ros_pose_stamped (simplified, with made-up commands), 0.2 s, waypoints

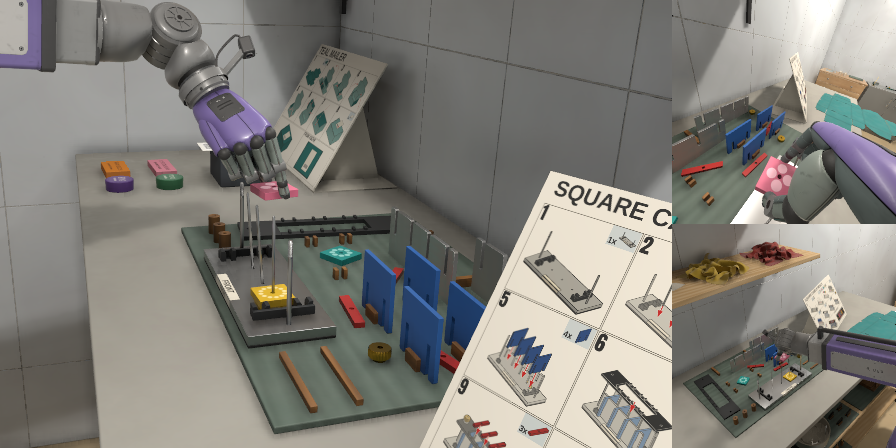R 659 -35 972, 41 2 -91, 6 -100 1, 22, tips 17 16 122, 15 73 123, 7 33 70, -8 29 64, -17 31 56. Base. Camera 311 -895 1229, 43 84 -32, 90 -44 4
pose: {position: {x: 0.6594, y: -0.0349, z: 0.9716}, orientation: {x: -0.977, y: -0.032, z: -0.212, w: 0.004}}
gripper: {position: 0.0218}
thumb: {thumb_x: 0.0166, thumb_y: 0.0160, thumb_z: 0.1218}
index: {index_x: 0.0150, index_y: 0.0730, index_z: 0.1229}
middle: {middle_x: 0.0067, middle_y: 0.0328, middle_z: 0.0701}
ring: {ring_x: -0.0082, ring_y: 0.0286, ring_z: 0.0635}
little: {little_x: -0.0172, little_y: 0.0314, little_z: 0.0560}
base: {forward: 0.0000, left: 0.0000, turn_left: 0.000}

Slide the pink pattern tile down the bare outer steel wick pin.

pose: {position: {x: 0.6351, y: 0.0113, z: 0.9691}, orientation: {x: -0.978, y: 0.018, z: -0.208, w: -0.005}}
gripper: {position: 0.0067}
thumb: {thumb_x: 0.0175, thumb_y: 0.0291, thumb_z: 0.1197}
index: {index_x: 0.0165, index_y: 0.0606, index_z: 0.1215}
middle: {middle_x: 0.0067, middle_y: 0.0324, middle_z: 0.0708}
ring: {ring_x: -0.0086, ring_y: 0.0290, ring_z: 0.0622}
little: {little_x: -0.0164, little_y: 0.0311, little_z: 0.0575}
base: {forward: 0.0001, left: 0.0000, turn_left: 0.000}
